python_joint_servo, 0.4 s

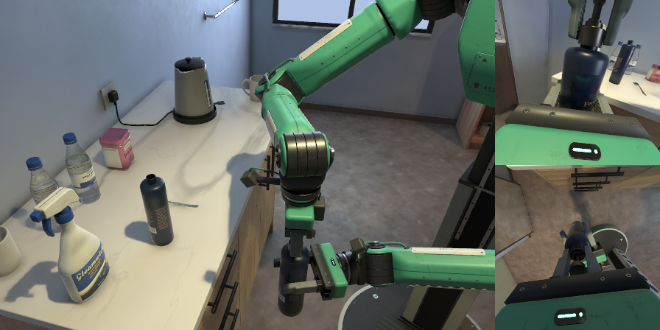R joints 37 39 -48 105 -126 101 100, 535 -231 313, -1 1 -100, -79 -61 0, 29. L joints 24 -4 -74 60 -99 -32 -54, 552 -245 220, 78 -63 1, -63 -78 0, 55. Torso joints 918. Camera 951 36 850, -59 -56 -58, -69 73 0
right.servo_j([0.649, 0.681, -0.837, 1.839, -2.198, 1.763, 1.750])
right.gripper.move(0.029)
left.servo_j([0.415, -0.076, -1.287, 1.048, -1.735, -0.555, -0.940])
left.gripper.move(0.055)
torso.move(0.918)

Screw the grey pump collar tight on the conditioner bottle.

right.servo_j([0.617, 0.653, -0.791, 1.838, -2.242, 1.808, 2.480])
right.gripper.move(0.024)
left.servo_j([0.412, -0.074, -1.278, 1.058, -1.727, -0.547, -0.963])
left.gripper.move(0.050)
